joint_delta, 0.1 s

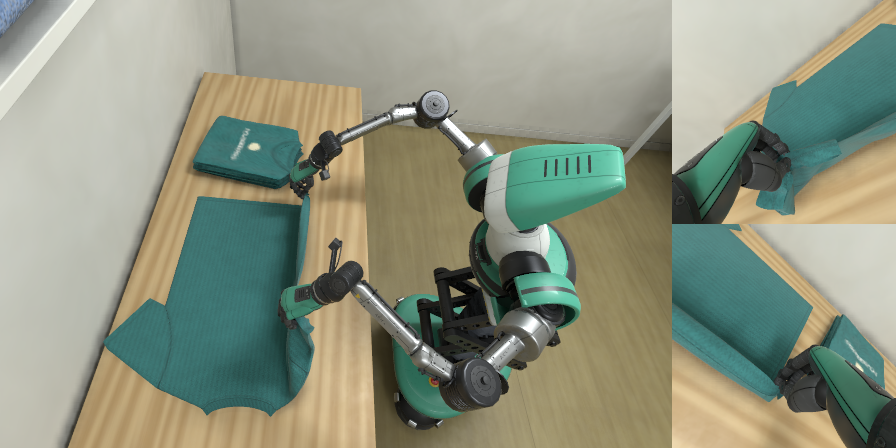R joints -44 140 48 79 104 -54 32, 657 -256 92, -20 -1 -98, 98 0 -20, 0, tips 16 54 119, 23 57 126, 3 57 125, -12 50 122, -28 51 109. L joints 113 46 -81 85 72 -79 41, 657 219 188, -5 0 -100, -100 -3 5, 0, tips 17 -50 119, 21 -62 127, 3 -54 124, -13 -51 122, -27 -53 109. Torso joints 155. Base. Camera 662 675 1134, -8 -61 -79, -99 -1 11

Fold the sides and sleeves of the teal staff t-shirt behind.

R489511508474514491483500t505525483i496474487m501487494r500501500l500500500 L499482504464505508471500t503473482i498529487m502511494r500500500l500500500 B500500500
